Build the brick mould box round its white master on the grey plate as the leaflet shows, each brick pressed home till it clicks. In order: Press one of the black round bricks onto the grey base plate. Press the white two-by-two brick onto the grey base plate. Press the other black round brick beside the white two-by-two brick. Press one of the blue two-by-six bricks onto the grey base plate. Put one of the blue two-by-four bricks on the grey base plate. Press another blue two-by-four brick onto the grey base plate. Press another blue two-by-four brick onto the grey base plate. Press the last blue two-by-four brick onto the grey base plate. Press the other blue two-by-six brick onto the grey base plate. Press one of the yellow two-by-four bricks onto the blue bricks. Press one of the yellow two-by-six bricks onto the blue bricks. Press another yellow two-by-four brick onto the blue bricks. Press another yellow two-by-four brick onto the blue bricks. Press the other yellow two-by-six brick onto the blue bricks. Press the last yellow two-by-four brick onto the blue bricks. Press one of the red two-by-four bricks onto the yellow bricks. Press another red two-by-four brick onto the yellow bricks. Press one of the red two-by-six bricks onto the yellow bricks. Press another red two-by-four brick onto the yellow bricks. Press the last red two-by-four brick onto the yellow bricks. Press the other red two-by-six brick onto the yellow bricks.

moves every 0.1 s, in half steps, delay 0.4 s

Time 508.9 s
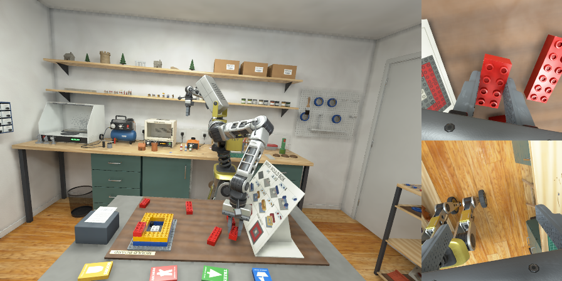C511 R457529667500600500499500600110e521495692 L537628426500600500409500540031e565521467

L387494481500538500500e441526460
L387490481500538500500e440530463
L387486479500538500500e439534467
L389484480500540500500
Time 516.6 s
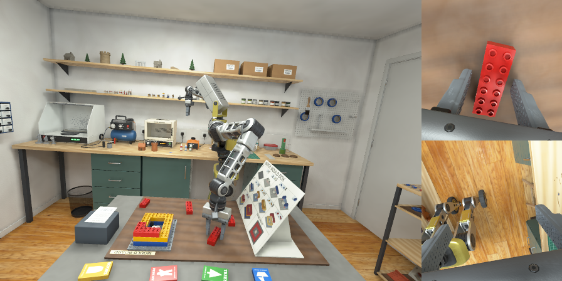C511 R457529667500600500499500600110e521495692 L519637427500600500407500537038e552526457

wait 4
L500478500
L498454499500498500500e522480517
L487434502500494500500e523472521
L467426505500490500500e512472516
L435440508500486500500
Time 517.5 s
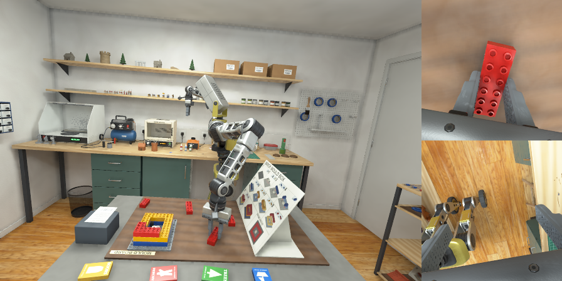C511 R457529667500600500499500600110e521495692 L519635427500600500407500537031e553524458

L403462509500484500500
L385482510502484501500
L378490512502484501500e438532463
L376488511500484500500e437542465
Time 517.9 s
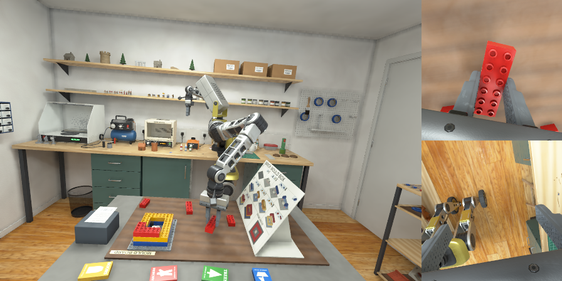C511 R457529667500600500499500600110e521495692 L511621428500600499404500530031e555519461

L376484511500484500500
L378482512500484500500
L380480512498484501500
L381482513499484502500
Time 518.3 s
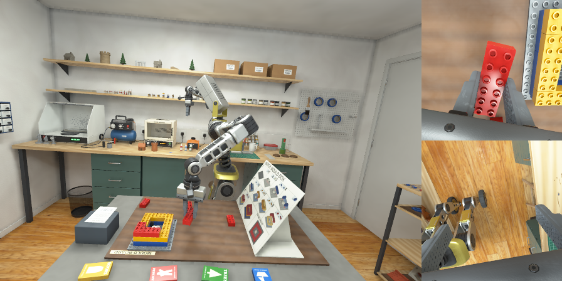C511 R457529667500600500499500600110e521495692 L485617431500600500402500518031e542524453

L388492511500484500500
L412512507500484500500
L442530506499488502500
L472530502499492502500
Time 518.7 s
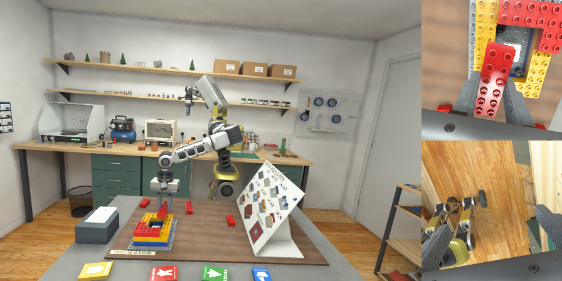C511 R457529667500600500499500600110e521495692 L458613434500600500400500505031e525536448

L494520500
L501510498
hold
L500500500
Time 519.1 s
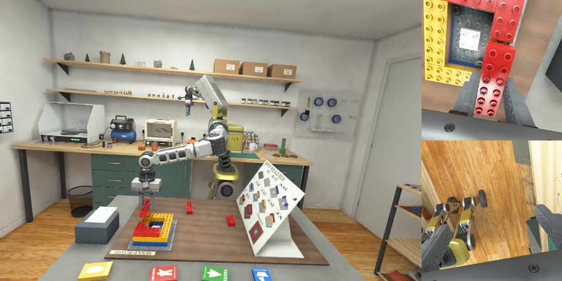C511 R457529667500600500499500600110e521495692 L444617435500600501400500496031e512545448

hold
hold
L499502502
L501508504
L501516504
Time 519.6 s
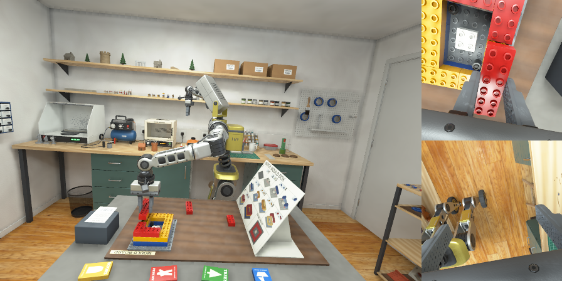C511 R457529667500600500499500600110e521495692 L444619435500600500400500495031e512545448

L500520500
L501520498
L501518498
L500512500
L500508500
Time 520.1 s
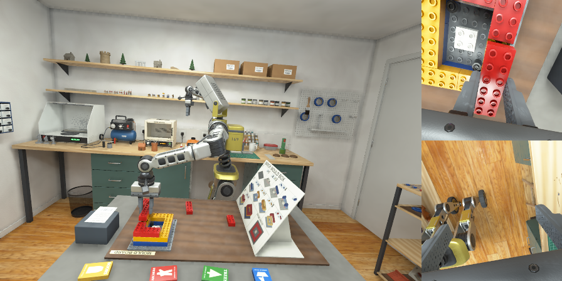C511 R457529667500600500499500600110e521495692 L444622435500600500400500495031e512546448

L501508498
L501510498
L500514500
L500522500
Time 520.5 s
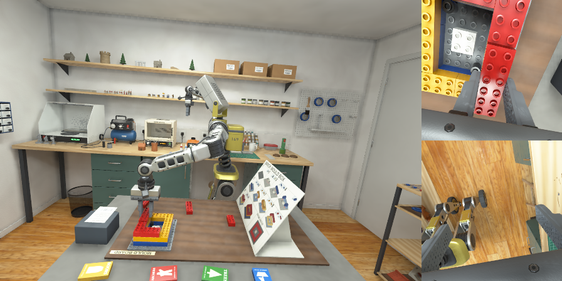C511 R457529667500600500499500600110e521495692 L444625435500600500400500495031e511547448

L500528500
L500534500
L500536500
hold
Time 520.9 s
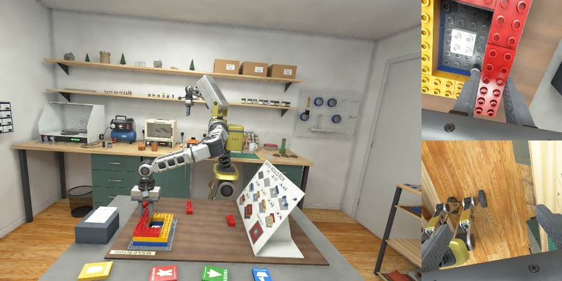C511 R458529667500600500499500600110e521495692 L444625435499600500400499495031e511547449

hold
hold
L500532500
hold
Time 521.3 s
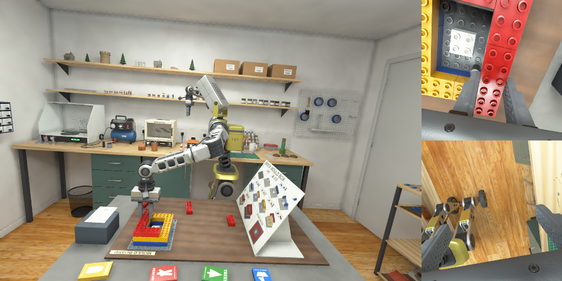C511 R458529668500600500499500600110e521495692 L444626435499600500400499495031e510547449

L500534500
hold
hold
L500520500
L500510500
L500504500
L500502500501500498510
L500502500501500498507
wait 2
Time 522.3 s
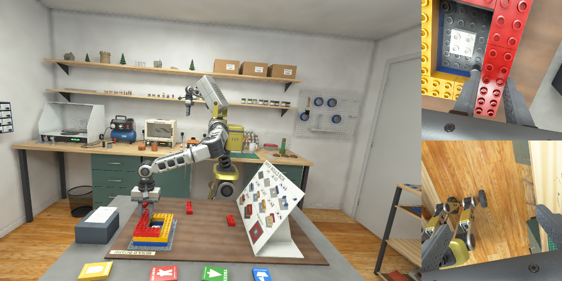C511 R457529667500600500499500600110e521496692 L444626435499600500400499495031e511547448

hold
hold
L500478500
L504456499
